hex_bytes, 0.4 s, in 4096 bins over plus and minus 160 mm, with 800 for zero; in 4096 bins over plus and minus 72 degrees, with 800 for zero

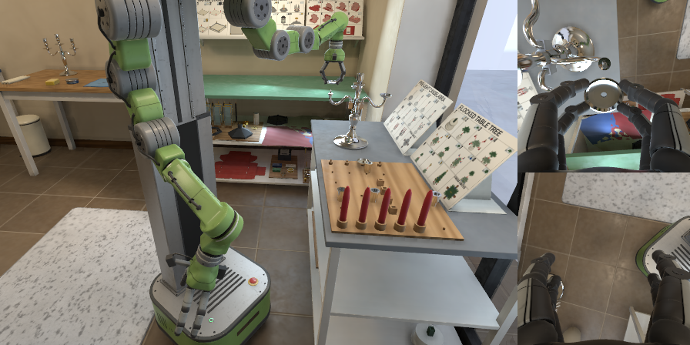R -180 667 512, -38 92 -13, -14 8 99, 126, tips 18 -74 147, 18 74 147, -18 74 147, -18 -74 147. L 354 357 1535, 0 100 0, -97 1 24, 39, tips 18 28 147, 18 -27 146, -18 -27 146, -18 27 146. Base. Camera 1379, 0 49 87, 100 1 0

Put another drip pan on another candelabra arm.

8008008008008008000008008008008008008008008008008008008008267FE809800800800CE68008008008007F07FB800800800800800800800800800
